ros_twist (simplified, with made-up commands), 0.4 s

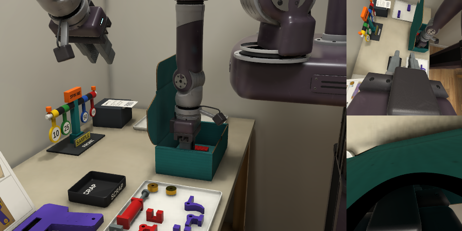R 272 -25 847, 1 0 -100, 1 -100 0, 23. L 403 173 1154, 0 -73 -68, -100 0 0, 27. Base. Camera 25 865 1276, 29 -90 -31, -95 -31 0

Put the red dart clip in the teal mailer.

right_twist: {linear: {x: 0.000, y: -0.001, z: -0.016}, angular: {x: 0.00, y: 0.00, z: 0.00}}
right_gripper: {position: 0.000}
left_twist: {linear: {x: 0.000, y: 0.000, z: 0.000}, angular: {x: 0.00, y: 0.00, z: 0.00}}
left_gripper: {position: 0.027}
cmd_vel: {linear: {x: 0.000, y: 0.000}, angular: {z: 0.000}}
